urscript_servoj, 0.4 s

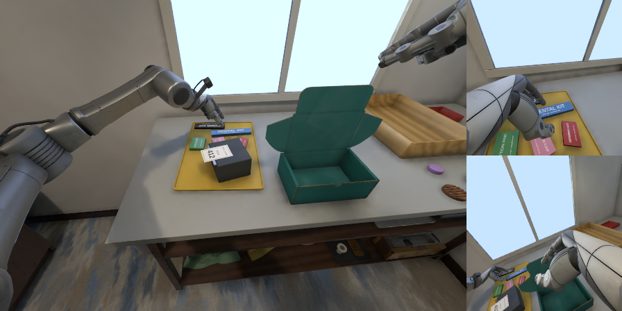R joints 57 78 9 122 -94 97 -80, 470 -252 383, 39 66 -64, 86 -50 0, 12, tips 15 30 134, 16 71 135, 7 47 80, -11 44 72. L joints 71 45 -50 81 -113 57 -112, 756 41 105, 5 -58 -81, -99 -12 2, 28, tips 14 -20 134, 16 -81 135, 7 -47 80, -11 -43 71. Torso joints 547. Base. Head 0 40. Camera 140 -1 455, 76 0 -65, 0 -100 0
servoj([0.9976, 1.3667, 0.1599, 2.1369, -1.6480, 1.6911, -1.3976]) # right
rq_move(225) # right
set_thumb([0.015, 0.030, 0.134]) # right
set_index([0.016, 0.071, 0.135]) # right
set_middle([0.007, 0.047, 0.080]) # right
set_ring([-0.011, 0.044, 0.072]) # right
servoj([1.2372, 0.7907, -0.8720, 1.4083, -1.9802, 0.9915, -1.9634]) # left
rq_move(187) # left
set_thumb([0.014, -0.020, 0.134]) # left
set_index([0.016, -0.081, 0.135]) # left
set_middle([0.007, -0.047, 0.080]) # left
set_ring([-0.011, -0.043, 0.071]) # left
set_torso([0.547])
set_base([0.000, 0.000, 0.0000])
set_head([-0.0011, 0.7018])

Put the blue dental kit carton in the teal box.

servoj([0.9973, 1.3667, 0.1618, 2.1378, -1.6463, 1.6911, -1.3970]) # right
rq_move(224) # right
set_thumb([0.016, 0.030, 0.134]) # right
set_index([0.016, 0.071, 0.136]) # right
set_ring([-0.011, 0.044, 0.071]) # right
servoj([1.2803, 0.6600, -0.9128, 1.1416, -1.9746, 0.9432, -2.1221]) # left
rq_move(185) # left
set_thumb([0.013, -0.020, 0.134]) # left
set_index([0.016, -0.082, 0.135]) # left
set_middle([0.007, -0.047, 0.081]) # left
set_head([0.0013, 0.6995])
